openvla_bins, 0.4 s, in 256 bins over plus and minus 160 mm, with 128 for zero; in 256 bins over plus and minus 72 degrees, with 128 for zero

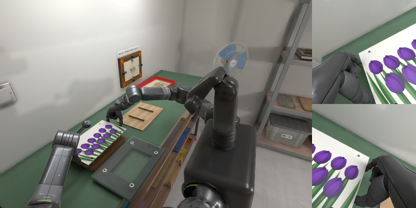R -235 112 952, -11 94 32, -89 -24 40, 45, tips 13 7 124, 14 90 125, 6 44 73, -10 40 65, -21 39 58. L -363 236 736, 9 74 66, 89 23 -39, 45, tips 13 -6 124, 14 -88 125, 6 -43 73, -9 -40 65, -21 -39 58. Base. Camera 652, 1 -87 -50

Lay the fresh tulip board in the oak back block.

129 131 130 128 128 128 119 128 128 128 128 128 128 128 128 128 128 128 128 128 128 128 128 130 130 128 128 128 117 128 128 128 128 128 128 128 128 128 128 128 128 128 128 128 128 128 128
